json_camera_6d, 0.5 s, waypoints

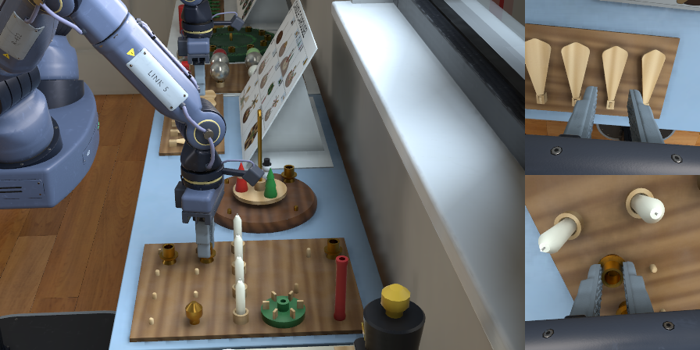R -96 120 1353, 1 90 44, -16 44 -88, 20. L -139 -198 1797, 1 90 44, 6 44 -89, 30. Base. Camera 743, -1 -90 -44
{"right": {"position": [-0.096, 0.120, 1.353], "rotation": [0.987, 0.065, -0.147, -0.161, 0.438, -0.885], "gripper": 0.020}, "left": {"position": [-0.139, -0.198, 1.797], "rotation": [0.998, -0.030, 0.047, 0.056, 0.443, -0.895], "gripper": 0.030}, "base": [0.000, 0.000, 0.000]}

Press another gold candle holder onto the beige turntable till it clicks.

{"right": {"position": [-0.095, 0.102, 1.344], "rotation": [0.987, 0.063, -0.148, -0.161, 0.437, -0.885], "gripper": 0.012}, "left": {"position": [-0.139, -0.198, 1.797], "rotation": [0.998, -0.030, 0.047, 0.056, 0.444, -0.894], "gripper": 0.030}, "base": [0.000, 0.000, 0.000]}
